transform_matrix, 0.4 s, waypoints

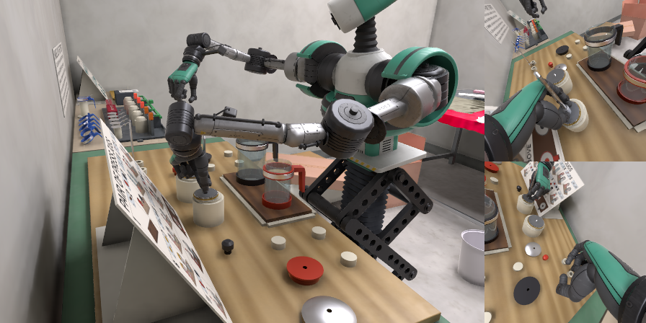R 512 -279 224, -1 0 -100, 77 64 0, 11, tips 17 28 106, 17 66 108, 7 43 74, -10 40 66, -22 39 60. L 573 106 115, -30 2 -95, 5 100 0, 7, tips 9 -37 123, 23 -57 124, 7 -62 126, -10 -43 56, -22 -42 51. Base. Camera 799 831 466, -38 -85 -36, -92 40 1
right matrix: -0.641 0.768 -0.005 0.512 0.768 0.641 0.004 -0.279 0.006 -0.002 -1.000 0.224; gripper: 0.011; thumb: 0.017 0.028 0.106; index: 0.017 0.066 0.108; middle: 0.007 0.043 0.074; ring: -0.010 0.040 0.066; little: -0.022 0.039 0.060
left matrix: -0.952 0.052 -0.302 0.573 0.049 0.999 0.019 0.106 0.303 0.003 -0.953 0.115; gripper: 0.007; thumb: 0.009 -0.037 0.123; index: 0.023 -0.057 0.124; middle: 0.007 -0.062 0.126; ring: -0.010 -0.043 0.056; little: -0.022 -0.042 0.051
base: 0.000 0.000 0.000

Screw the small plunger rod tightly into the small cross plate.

right matrix: -0.641 0.768 -0.005 0.512 0.768 0.641 0.003 -0.278 0.006 -0.002 -1.000 0.224; index: 0.017 0.067 0.107; little: -0.021 0.039 0.060
left matrix: -0.950 0.059 -0.307 0.570 0.056 0.998 0.016 0.105 0.307 -0.002 -0.952 0.135; gripper: 0.000; thumb: 0.014 -0.051 0.118; index: 0.022 -0.051 0.122; middle: 0.006 -0.051 0.121; little: -0.021 -0.041 0.051
